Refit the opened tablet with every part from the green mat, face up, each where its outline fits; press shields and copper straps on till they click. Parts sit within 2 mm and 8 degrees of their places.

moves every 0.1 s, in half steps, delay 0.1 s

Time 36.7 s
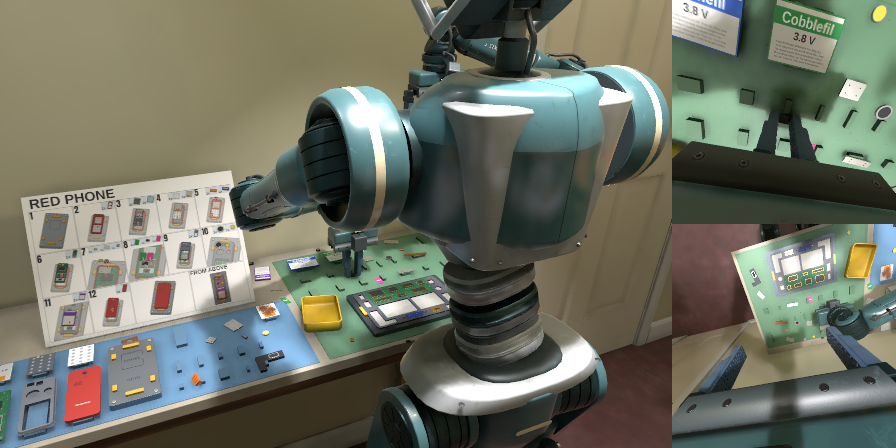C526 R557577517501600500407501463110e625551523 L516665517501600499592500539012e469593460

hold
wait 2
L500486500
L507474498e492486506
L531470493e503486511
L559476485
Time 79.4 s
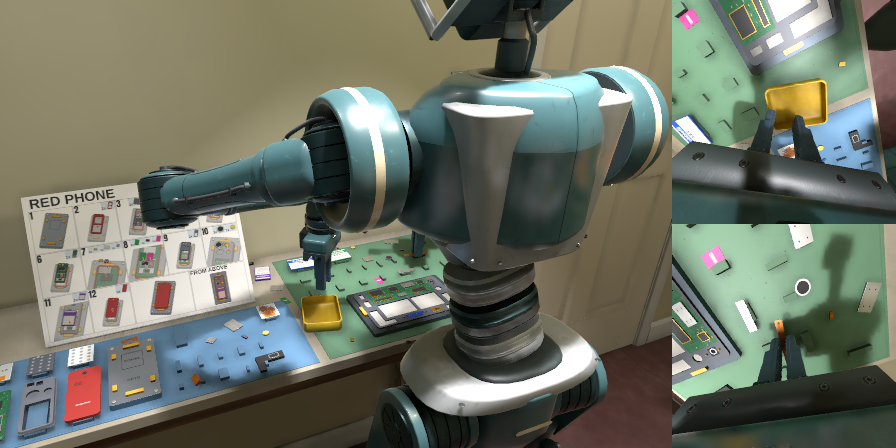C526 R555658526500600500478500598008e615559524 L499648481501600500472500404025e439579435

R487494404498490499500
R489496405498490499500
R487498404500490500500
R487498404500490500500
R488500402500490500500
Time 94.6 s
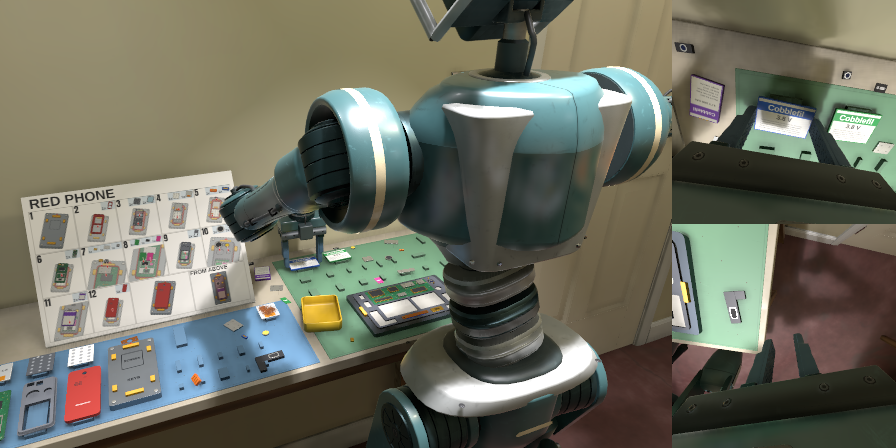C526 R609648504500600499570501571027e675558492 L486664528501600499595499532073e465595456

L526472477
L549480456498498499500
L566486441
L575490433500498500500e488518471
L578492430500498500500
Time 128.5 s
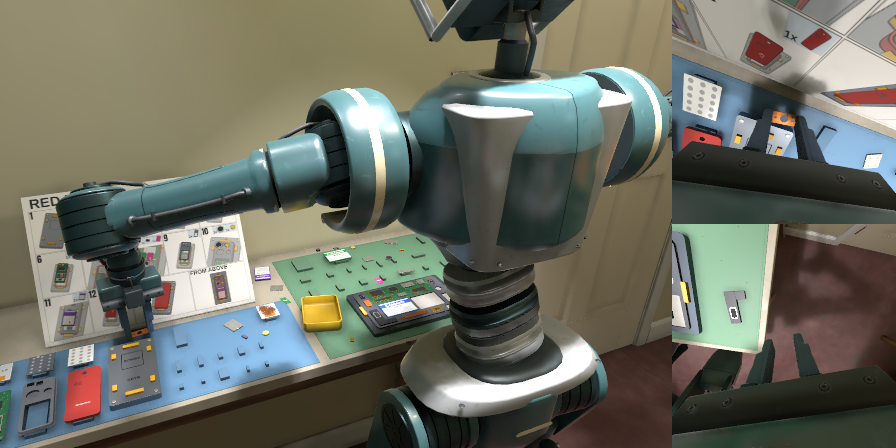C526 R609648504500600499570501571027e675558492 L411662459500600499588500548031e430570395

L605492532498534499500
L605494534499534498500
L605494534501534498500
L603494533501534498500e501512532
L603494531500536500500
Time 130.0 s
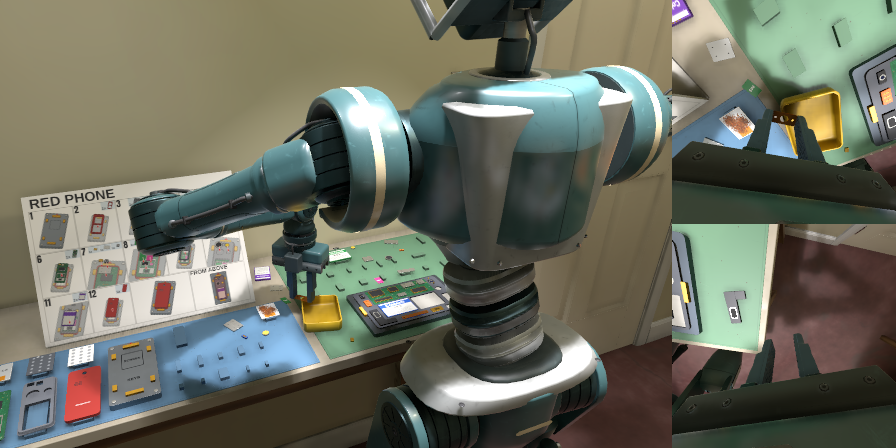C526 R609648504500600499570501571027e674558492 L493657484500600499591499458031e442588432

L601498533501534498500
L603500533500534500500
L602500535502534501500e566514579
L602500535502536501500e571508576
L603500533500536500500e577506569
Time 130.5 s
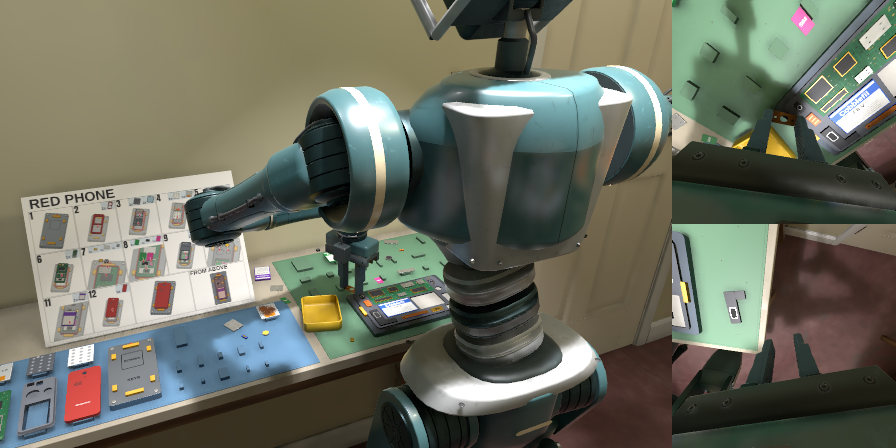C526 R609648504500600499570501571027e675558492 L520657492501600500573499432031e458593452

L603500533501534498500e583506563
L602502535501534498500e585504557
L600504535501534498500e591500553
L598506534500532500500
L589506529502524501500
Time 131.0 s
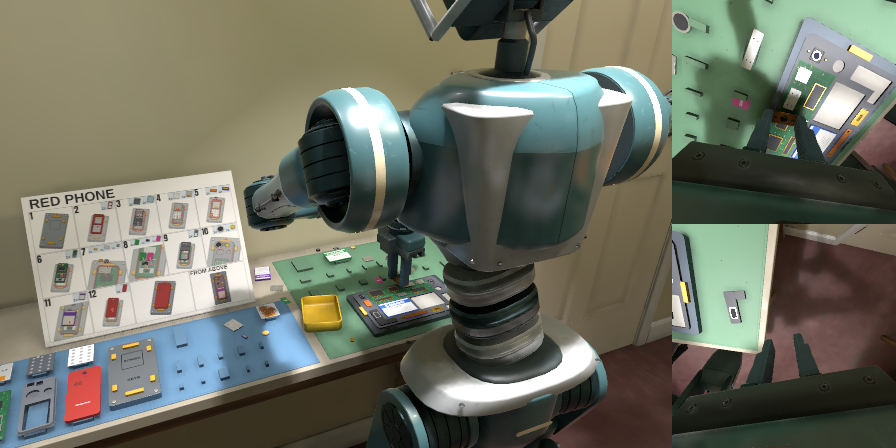C526 R609648504500600499570501571027e674558492 L547657500501600499548498413031e482593466

L574508525502516499500
L549510517502508499500
L530510511
L513506504500500500500
L504502501
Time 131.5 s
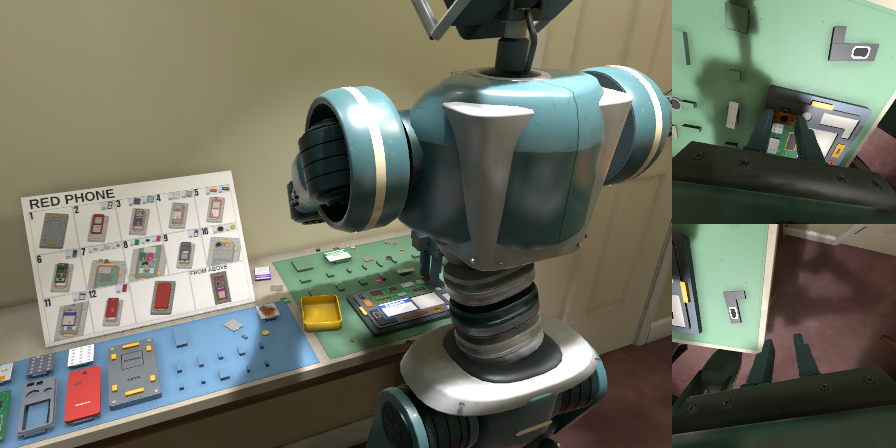C526 R609648504500600499570501571027e674558492 L562659504501600499539499408031e494594469

hold
hold
L500504500
L500508500
L500508500
L500506500
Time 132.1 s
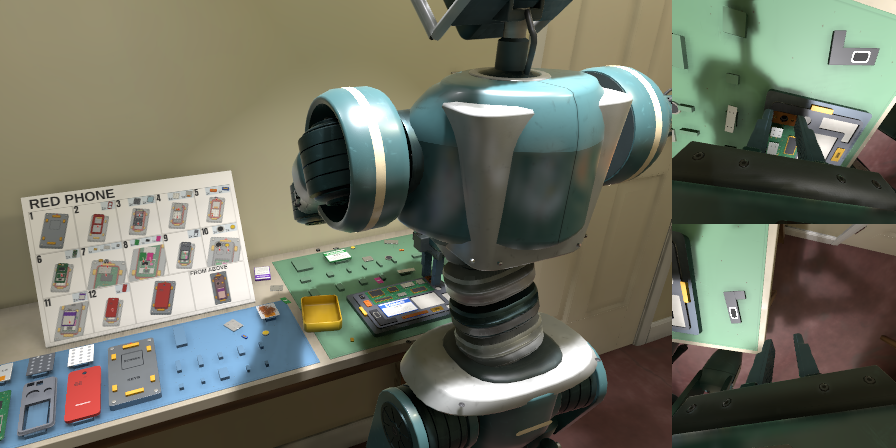C526 R609648504500600499570501571027e674558492 L562660504501600499539499408031e495594469

L500506500
L500506500
hold
hold
L500500500
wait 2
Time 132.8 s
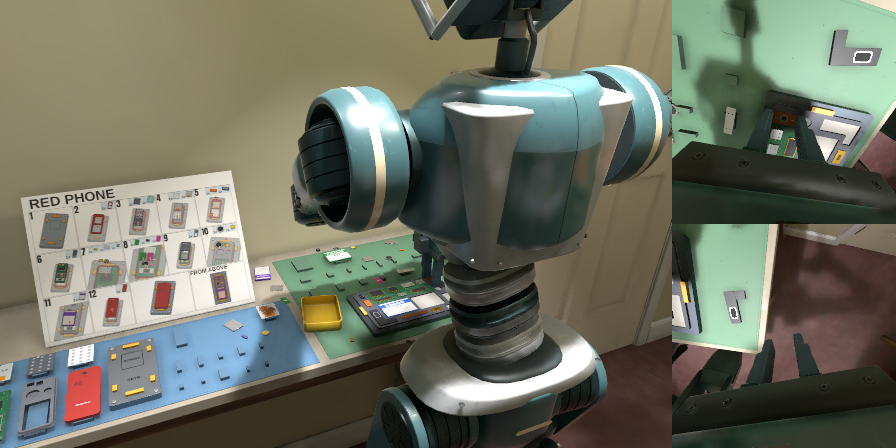C526 R609648504500600499570501571027e674558492 L562661504501600499539499408031e495595469

hold
L500500500500500500515
L500500500500500500503
L500496500
L500484500
L496472507
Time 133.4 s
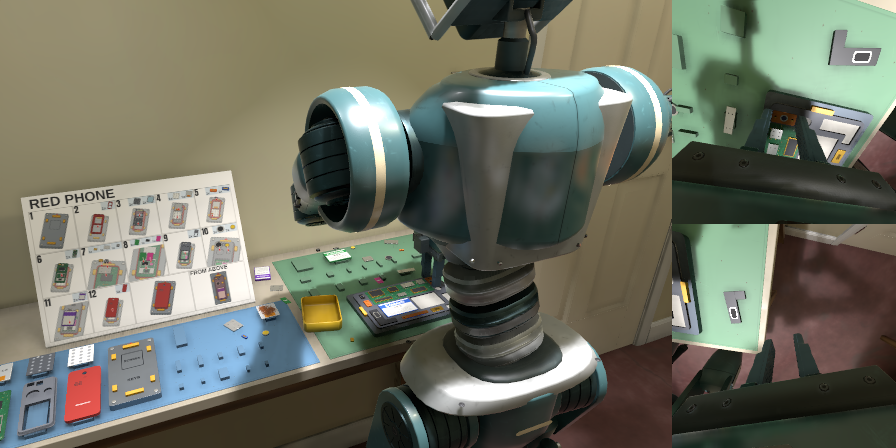C526 R609648504500600499570501571027e674558492 L562660504501600499539499408034e494594469

L484466518500504500500
L470468531500508500487
L460474542500510500500
L456486547500512500500
L459496544500510500500
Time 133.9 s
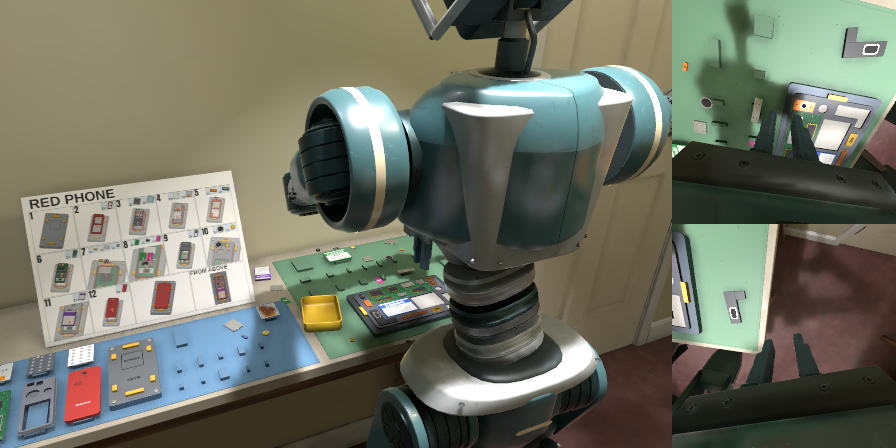C526 R609648504500600499570501571027e674558492 L555653513501600499533499405021e490589471

L466508536500506500500
L478518525
L487522515
hold
hold
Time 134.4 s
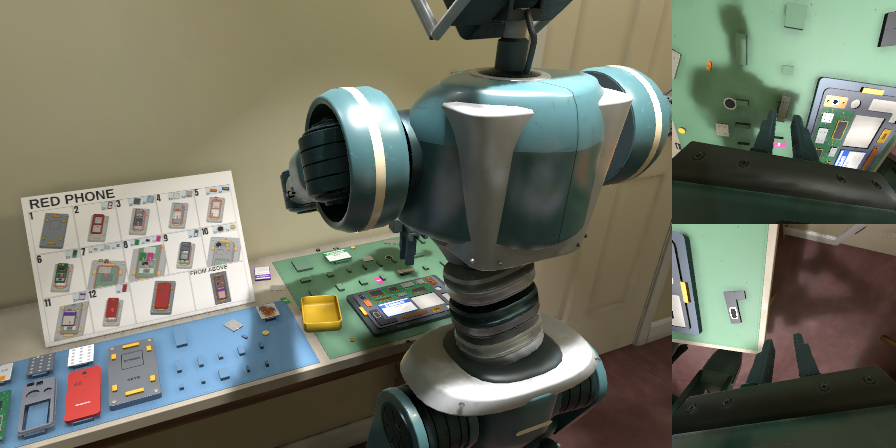C526 R609648504500600499570501571027e674558492 L549656519501600499530498405021e490589471

L500500500
hold
L500506500
L500520500
L502530501
L502530501
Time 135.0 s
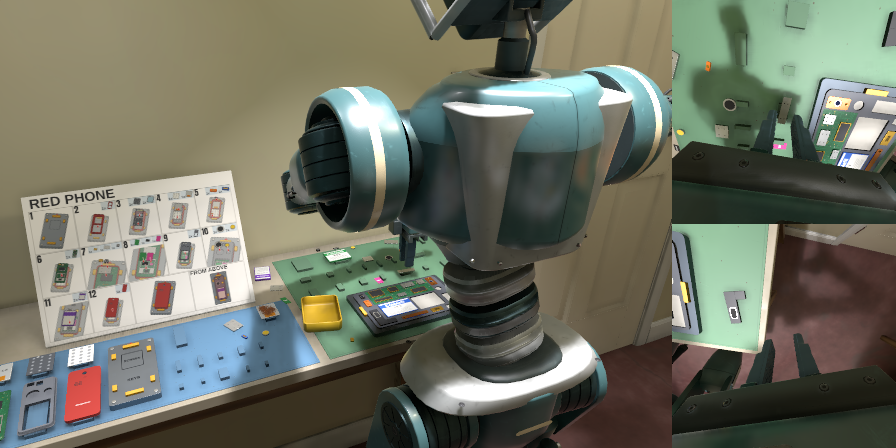C526 R609648504500600499570501571027e674558492 L549659519501600499530499405021e491591471

L502520501
L500510500
hold
hold
L500500500500500500479
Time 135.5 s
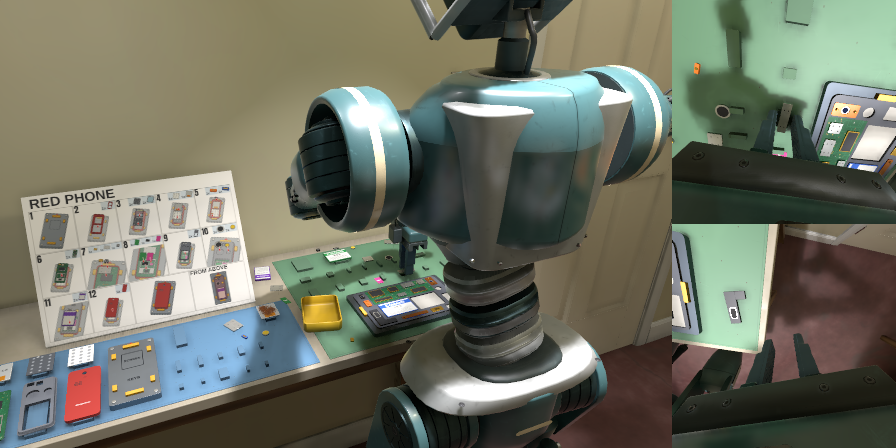C526 R609648504500600499570501571027e674558492 L550663519501600499530499405021e492592470

hold
hold
hold
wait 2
L501488498
L498474493
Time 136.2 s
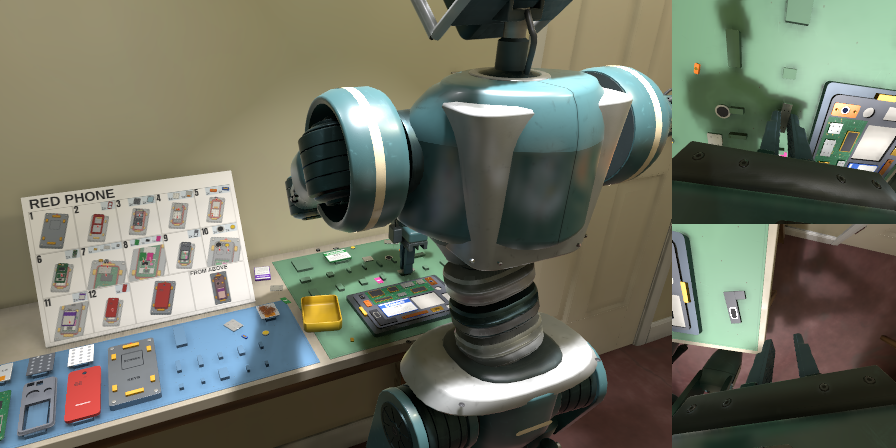C526 R609648504500600499570501571027e674558492 L550663519501600499530499405011e492592470

L486470471500498500500
L473474446500496500500e438494485
L464482426500494500500
L460486419498492499500
L459496414498490499500
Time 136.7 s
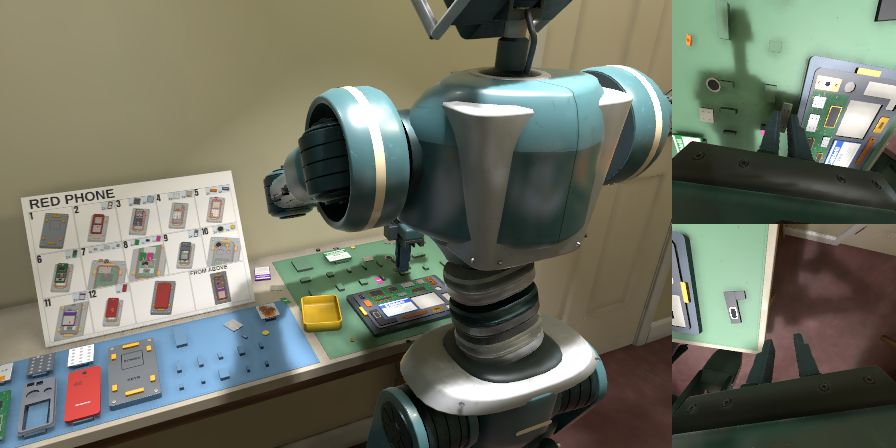C526 R609648504500600499570501571027e674558492 L544656507501600500533500406011e477591465

L457500414498490499500
L461508421
L467512431498496501500
L479516454
R502500501 L489518476
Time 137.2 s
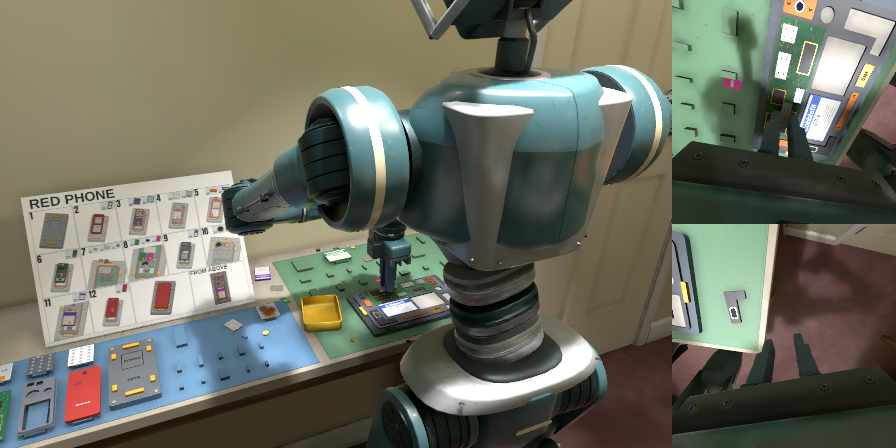C526 R609648504500600499570501571027e674558492 L533657488501600500539500408011e463594455

L497514491
hold
L500500500
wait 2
L499504502
L499508502
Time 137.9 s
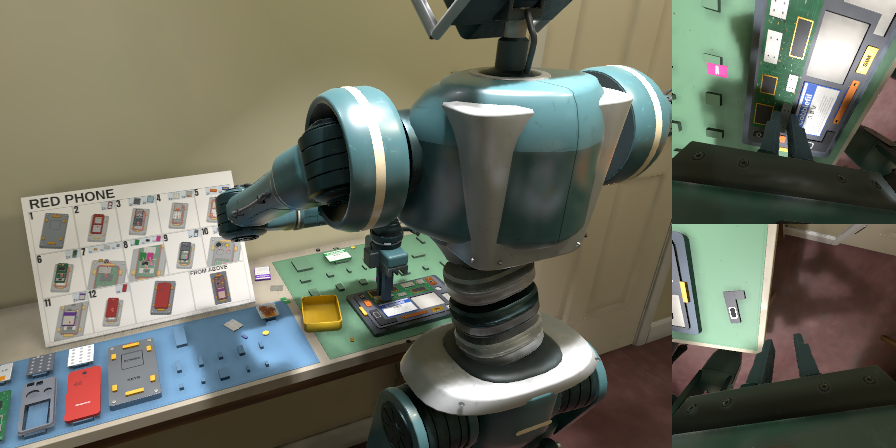C526 R610648504500600499570501571027e675558492 L532659486501600500539499408011e463595454

L500508500
L500506500
L500506500
L500506500
hold
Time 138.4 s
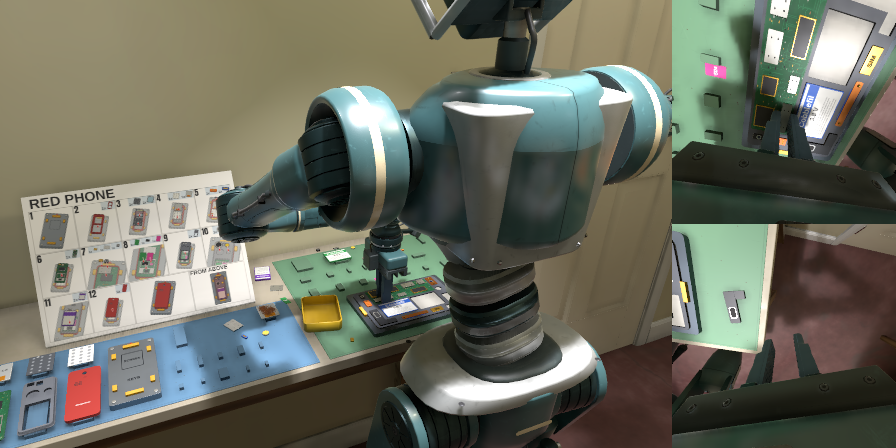C526 R610648504500600499570501571027e675558492 L532661486501600500539499408011e463595454

hold
L500500500
hold
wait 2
L500500500500500500514
L500500500500500500504
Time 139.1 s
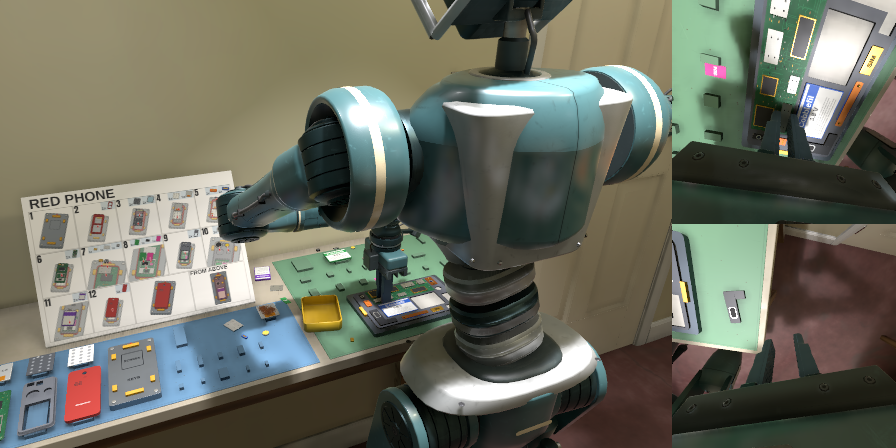C526 R610648504500600499570501571027e675558492 L532661486501600500539499408015e463595454

L500496500
L496484499
L485476495
L457476489500494500500
L430480483500490500528
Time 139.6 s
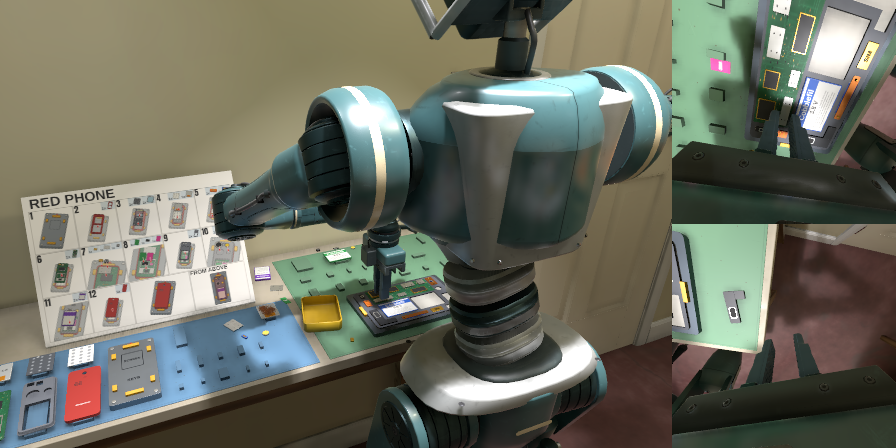C526 R610648504500600499570501571027e675558492 L528657485501600500540499409015e459593452

L413486478500486500500
L407490476500482500500
L405492475500480500500
L403494475500480500500
L403496477500482500500
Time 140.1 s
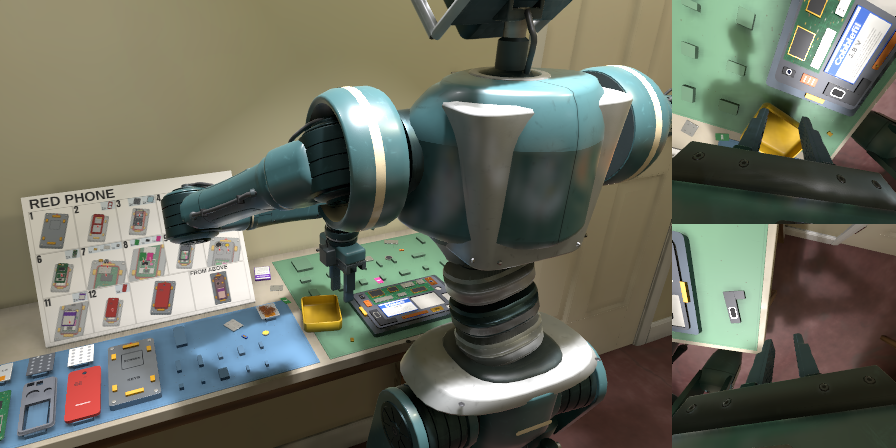C526 R610648504500600499570501571027e675558492 L504654480501600500554500416043e442587435

L404498477500482500500
L404498477500482500500
L404500477498480501500
L403502477498480501500
L403504477500480500500e477462437
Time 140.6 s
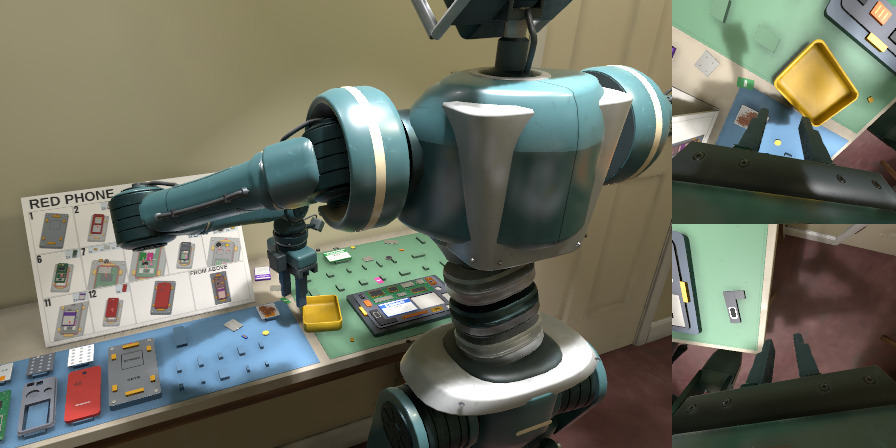C526 R610648504500600499570501571027e675558492 L478654474500600500568499426043e433579416

L403506475500480500500
L406508478500482500500
L416510481499488502500
L430514483501494502500
L452518487
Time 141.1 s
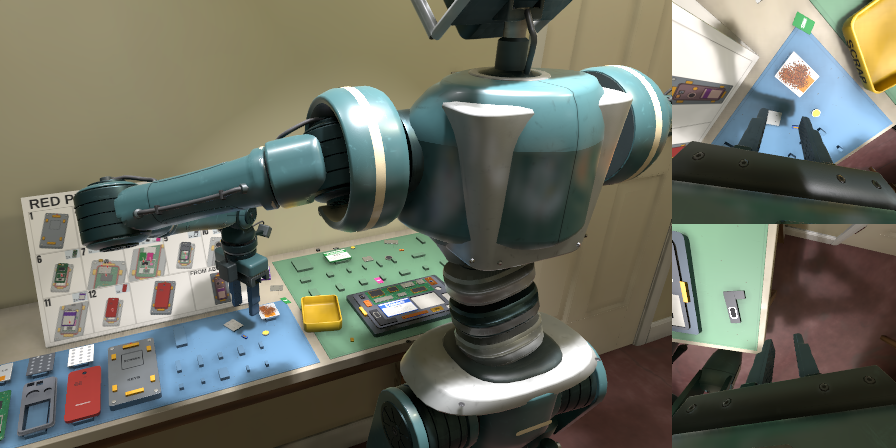C526 R610648504500600499570501571027e675558492 L455657469500600500576500435043e430572404

L471516493500498500500
hold
L498502499
hold
hold
L500516500
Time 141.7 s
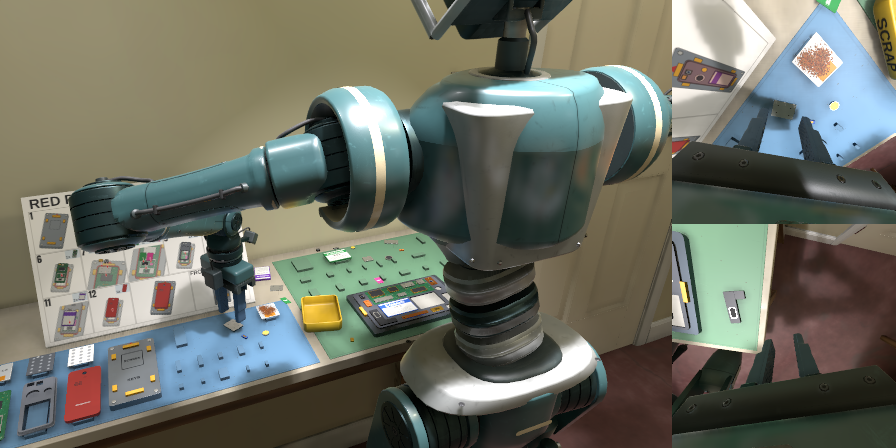C526 R610648504500600499570501571027e675558492 L452659468500600500577500436043e430572402

L500530500
L500532500
L500522500
L499512502
L500506500
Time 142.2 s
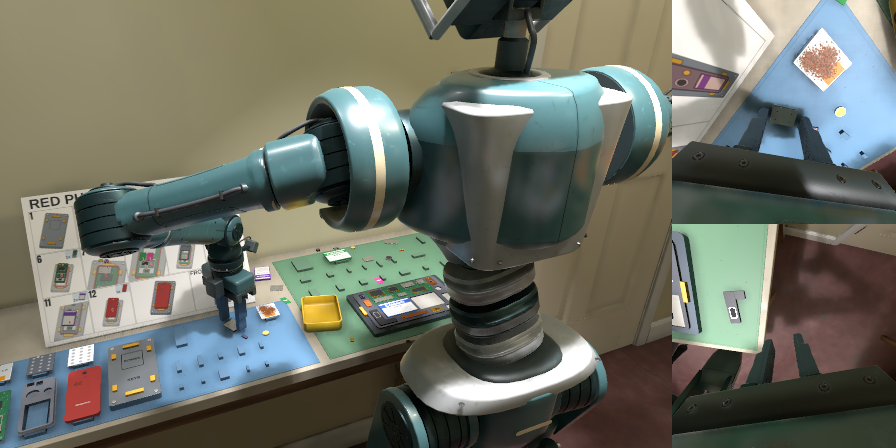C526 R610648504500600499570501571027e675558492 L452665468500600500577500436043e431574404

hold
hold
L500500500500500500460
L500500500500500500460
L500500500500500500462
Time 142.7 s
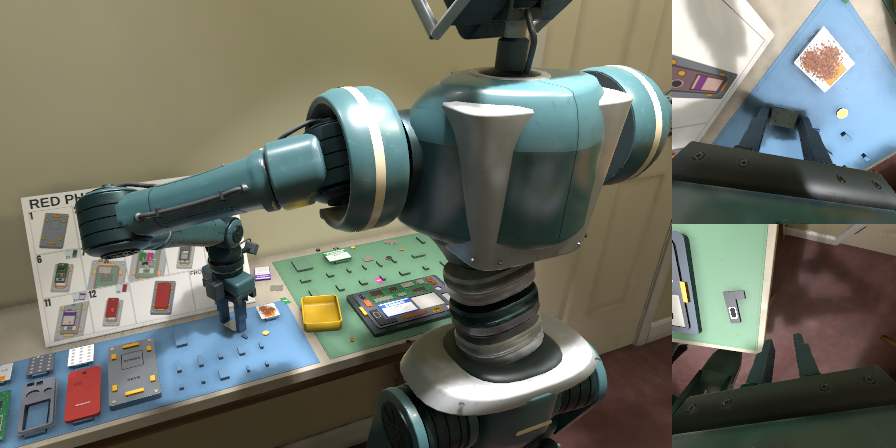C526 R610648504500600499570501571027e675558492 L452665468500600500577500436034e431574404

hold
hold
hold
L500484500
L506470502500498500500
L528464511500490500500
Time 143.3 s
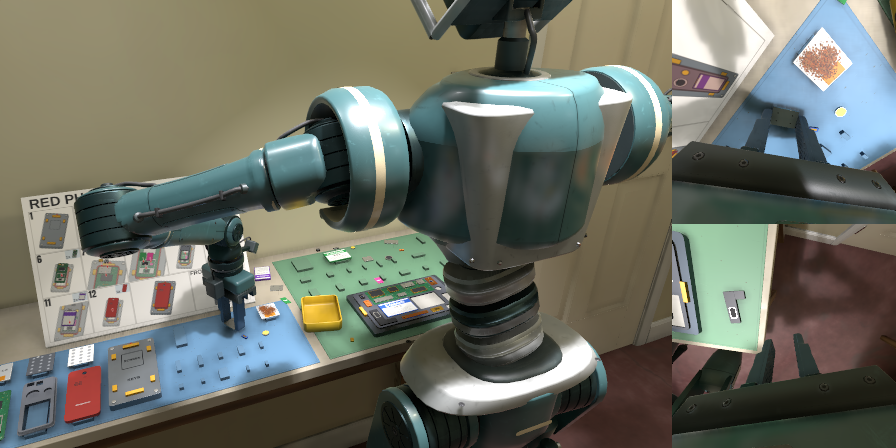C526 R610648504500600499570501571027e675558492 L452662468500600500577500436033e430573403

L555468517500482500500
L578478526500472500500
L589486529498466499500e509522553
L595492531498464499500
L595492531500462500500
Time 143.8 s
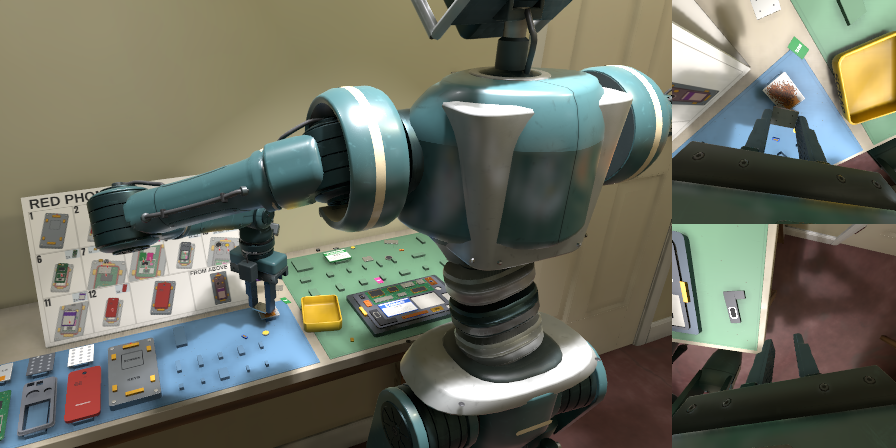C526 R610648504500600499570501571027e675558492 L471656474500600499591500458033e432578414

L597496532500462500500
L595496531500462500500
L595498531500462500500
L597500532501462498500
L596502533501464498500e550538570
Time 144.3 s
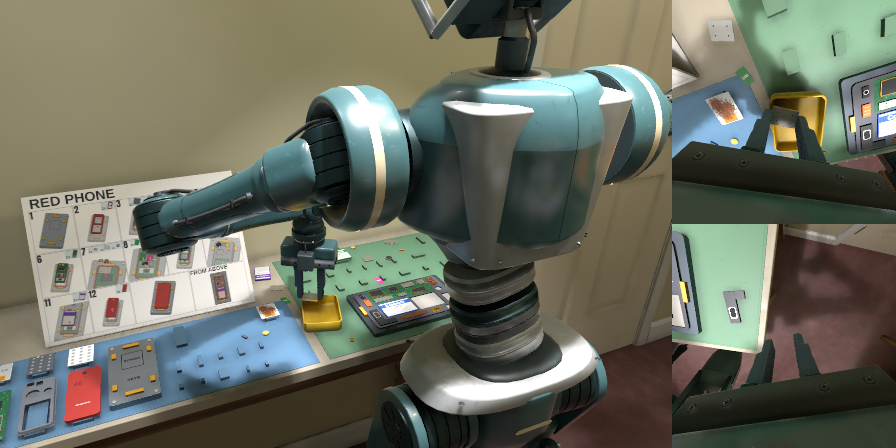C526 R610648504500600499570501571027e674558492 L497655482500600500600499491033e442589431

L595502531500464500500e556536569
L595504531500462500500e564536565
L595506531500462500500
L584510528502462501500
L570512523502464501500
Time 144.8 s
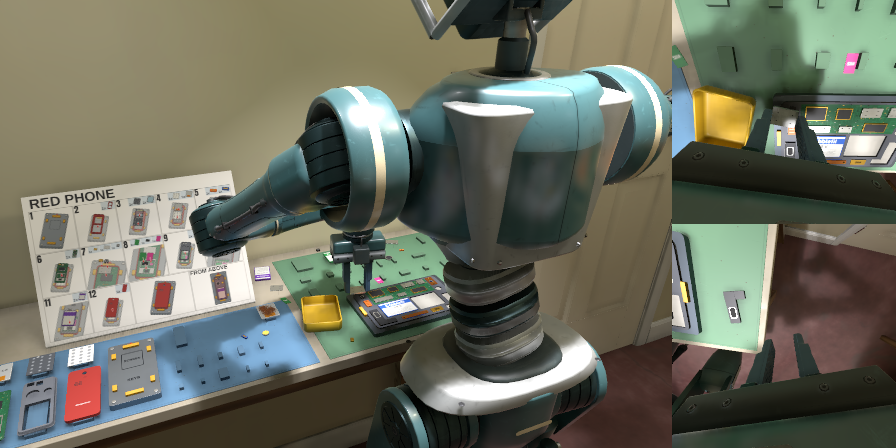C526 R610648504500600499570501571027e675558492 L522657490501600499597500525033e459598446

L549514517501472498500
L528514511501484498500
L511508505502492499500
hold
L501500498500500500500
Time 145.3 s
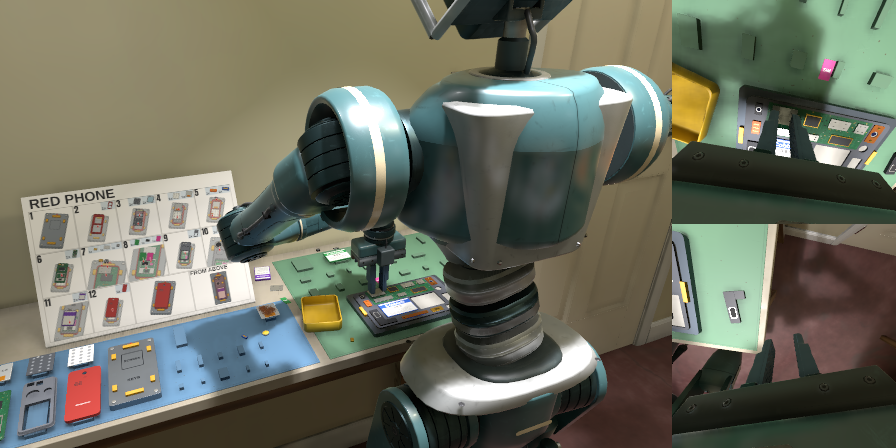C526 R610648504500600499570501571027e675558492 L529659492502600500592499539007e465602449

hold
hold
hold
L498502501
L498506501
L498508501500498500500
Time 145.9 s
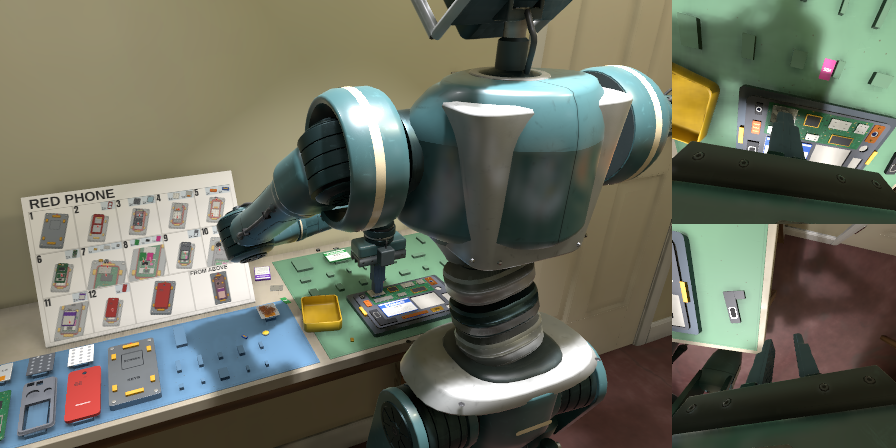C526 R610648504500600499570501571027e675558492 L529659492501600500592499539000e465602449

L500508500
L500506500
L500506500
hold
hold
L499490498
